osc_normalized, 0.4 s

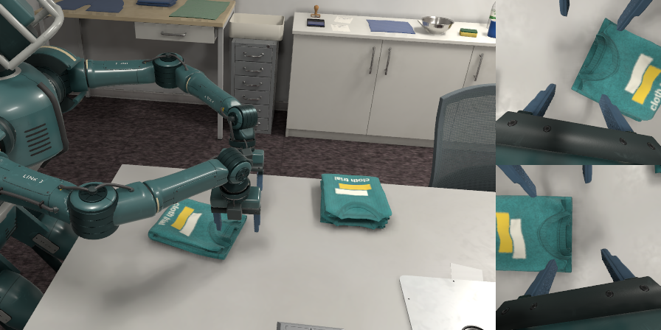R 589 -61 812, 4 26 -96, 100 1 4, 80. L 586 71 812, 4 -26 -97, -100 0 -4, 80. Base. Camera 674 -1024 1559, -6 86 -51, 100 9 3

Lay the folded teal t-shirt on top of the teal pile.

[-0.086, -0.011, -0.039, 0.009, 0.051, -0.087, -0.32, -0.033, -0.014, -0.038, 0.009, 0.052, -0.088, -0.32, 0.000, 0.000, 0.000]
